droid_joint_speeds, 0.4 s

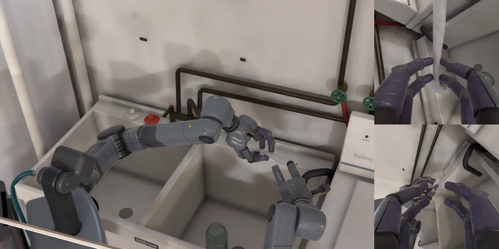R joints 60 37 -47 107 96 -48 137, 716 107 520, 26 92 -30, 27 -37 -89, 35, tips 22 -27 176, 22 27 176, -22 27 176, -22 -27 176. L joints 57 57 -39 120 56 -91 69, 722 291 465, 59 -4 -80, -74 -41 -53, 11, tips 22 14 176, 22 -16 176, -22 -16 176, -22 15 175. Torso joints 463. Camera 119 -934 1699, 21 75 -63, 95 -32 -6

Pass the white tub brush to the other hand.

[0.05, -0.08, -0.11, -0.05, -0.20, 0.05, 0.53, 0.76, 0.000, 0.000, 0.000, 0.000, 0.000, 0.000, 0.000, 0.000, 0.000, 0.000, 0.000, 0.000, 0.00, 0.01, 0.01, 0.01, 0.01, 0.01, -0.02, 1.00, 0.000, 0.000, 0.000, 0.000, 0.000, 0.000, 0.000, 0.000, 0.000, 0.000, 0.000, 0.000, 0.000]
